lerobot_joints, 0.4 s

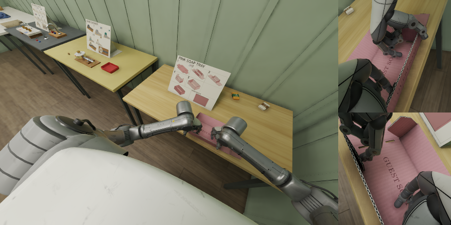R joints 32 34 -62 112 36 -84 46, 484 -101 833, -37 -17 -91, 82 40 -41, 45, tips 12 7 133, 17 90 134, 7 47 80, -11 43 72. L joints 18 22 -45 117 31 -87 17, 459 51 856, -26 8 -96, -68 69 24, 48, tips 12 -8 133, 15 -96 134, 7 -47 81, -11 -43 72. Torso joints 834. Base. Camera 114 34 1524, 52 27 -81, 46 -89 0
{"right_j1.pos": 32.5, "right_j2.pos": 34.3, "right_j3.pos": -61.8, "right_j4.pos": 111.9, "right_j5.pos": 35.6, "right_j6.pos": -84.0, "right_j7.pos": 46.4, "right_grip.pos": 43, "right_thumb_x.pos": 11.6, "right_thumb_y.pos": 7.3, "right_thumb_z.pos": 132.9, "right_index_x.pos": 16.7, "right_index_y.pos": 89.9, "right_index_z.pos": 133.5, "right_middle_x.pos": 6.7, "right_middle_y.pos": 47.1, "right_middle_z.pos": 80.3, "right_ring_x.pos": -11.0, "right_ring_y.pos": 43.4, "right_ring_z.pos": 71.7, "left_j1.pos": 18.3, "left_j2.pos": 22.0, "left_j3.pos": -44.9, "left_j4.pos": 116.9, "left_j5.pos": 30.9, "left_j6.pos": -86.7, "left_j7.pos": 17.1, "left_grip.pos": 46, "left_thumb_x.pos": 11.6, "left_thumb_y.pos": -7.6, "left_thumb_z.pos": 133.4, "left_index_x.pos": 15.0, "left_index_y.pos": -96.0, "left_index_z.pos": 134.4, "left_middle_x.pos": 6.5, "left_middle_y.pos": -47.3, "left_middle_z.pos": 80.6, "left_ring_x.pos": -10.8, "left_ring_y.pos": -43.4, "left_ring_z.pos": 71.9, "t1.pos": 834.4, "forward.pos": 0.0, "left.pos": 0.0, "turn_left.pos": 0.0}

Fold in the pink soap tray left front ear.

{"right_j1.pos": 32.7, "right_j2.pos": 33.8, "right_j3.pos": -62.3, "right_j4.pos": 109.8, "right_j5.pos": 36.5, "right_j6.pos": -84.2, "right_j7.pos": 46.0, "right_grip.pos": 58, "right_thumb_x.pos": 11.6, "right_thumb_y.pos": 9.3, "right_thumb_z.pos": 133.9, "right_index_x.pos": 13.7, "right_index_y.pos": 123.9, "right_index_z.pos": 127.5, "right_middle_x.pos": 6.7, "right_middle_y.pos": 47.1, "right_middle_z.pos": 79.9, "right_ring_x.pos": -10.9, "right_ring_y.pos": 43.8, "right_ring_z.pos": 71.6, "left_j1.pos": 22.3, "left_j2.pos": 18.3, "left_j3.pos": -44.8, "left_j4.pos": 115.8, "left_j5.pos": 28.5, "left_j6.pos": -92.6, "left_j7.pos": 23.4, "left_grip.pos": 54, "left_thumb_x.pos": 10.6, "left_thumb_y.pos": -0.1, "left_thumb_z.pos": 133.4, "left_index_x.pos": 17.6, "left_index_y.pos": -102.4, "left_index_z.pos": 135.4, "left_middle_x.pos": 6.6, "left_middle_y.pos": -47.3, "left_middle_z.pos": 80.7, "left_ring_x.pos": -10.8, "left_ring_y.pos": -42.6, "left_ring_z.pos": 71.4, "t1.pos": 833.4, "forward.pos": -0.2, "left.pos": 0.0, "turn_left.pos": 0.0}
